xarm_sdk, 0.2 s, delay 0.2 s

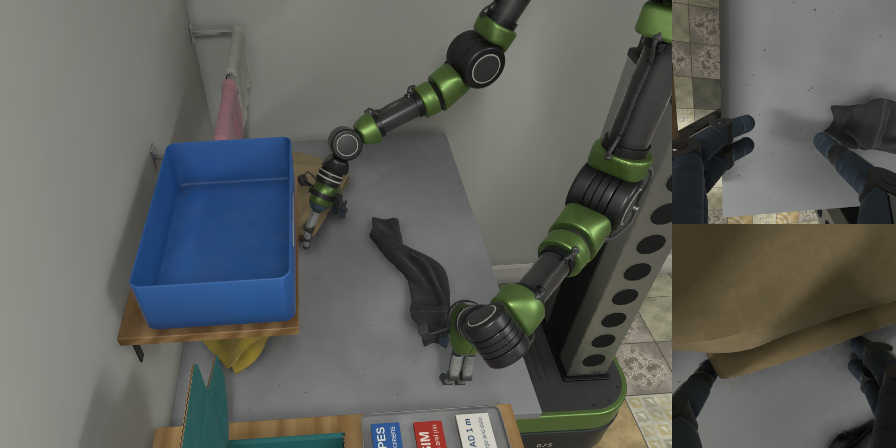R 616 -40 20, 7 -7 -99, -62 -79 1, 120, tips 0 -69 145, 12 68 147, -12 68 147. L 394 401 85, 14 -14 -98, 0 -99 14, 54, tips 0 36 146, 12 -35 147, -12 -35 146. Base. Camera 600 996 1001, -1 -73 -68, -100 4 -3
right.set_servo_cartesian([616.0, -39.7, 20.0, 179.4, -5.9, -38.1])
right.set_gripper_position(806)
right.move_thumb(0.0, -69.0, 145.4)
right.move_index(11.5, 67.7, 146.6)
right.move_middle(-11.5, 67.6, 146.5)
left.set_servo_cartesian([393.7, 401.3, 84.8, 171.8, -8.1, 0.9])
left.set_gripper_position(366)
left.move_thumb(0.0, 36.4, 145.8)
left.move_index(11.5, -34.9, 146.5)
left.move_middle(-11.5, -35.1, 146.4)
base.move(0.0, 0.0, 0.0)

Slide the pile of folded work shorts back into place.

right.set_servo_cartesian([619.9, -50.8, 20.3, 179.3, -5.9, -37.0])
right.set_gripper_position(803)
right.move_thumb(0.0, -68.9, 145.4)
right.move_index(11.5, 67.7, 146.8)
right.move_middle(-11.5, 67.9, 147.0)
left.set_servo_cartesian([393.8, 401.3, 84.8, 171.8, -8.1, 0.9])
left.set_gripper_position(371)
left.move_index(11.5, -34.7, 146.6)
left.move_middle(-11.5, -35.6, 146.4)
base.move(0.0, -0.1, 0.0)
